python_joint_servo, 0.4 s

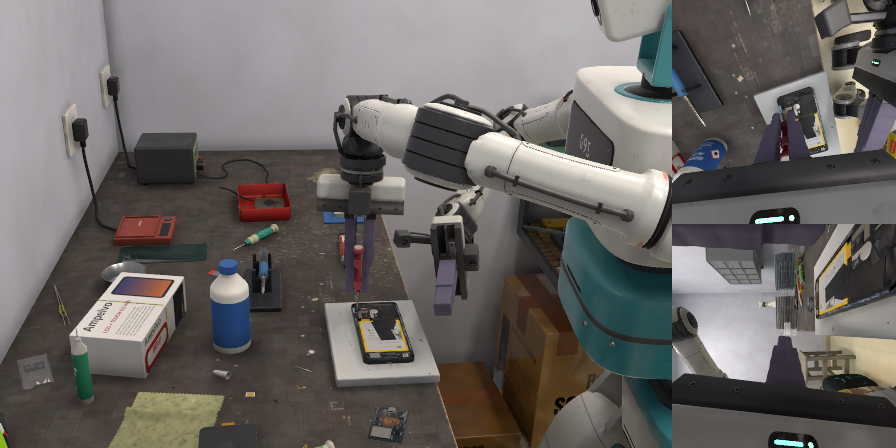R joints 32 65 -75 126 -6 21 -29, 313 -11 86, 16 99 -5, -17 -3 -99, 0. L joints 103 -13 -105 66 107 -86 163, 436 -99 73, 1 12 -99, -100 5 0, 11. Torso joints 275. Base. Camera 432 973 646, 3 -91 -41, -100 -4 1
right.servo_j([0.562, 1.136, -1.304, 2.198, -0.112, 0.373, -0.510])
right.gripper.move(0.000)
left.servo_j([1.791, -0.228, -1.833, 1.148, 1.862, -1.496, 2.842])
left.gripper.move(0.011)
torso.move(0.275)
base.move(0.000, 0.000, 0.000)

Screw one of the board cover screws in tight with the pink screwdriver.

right.servo_j([0.562, 1.134, -1.305, 2.195, -0.112, 0.374, -0.510])
left.servo_j([1.791, -0.200, -1.822, 1.231, 1.802, -1.466, 2.487])
left.gripper.move(0.000)
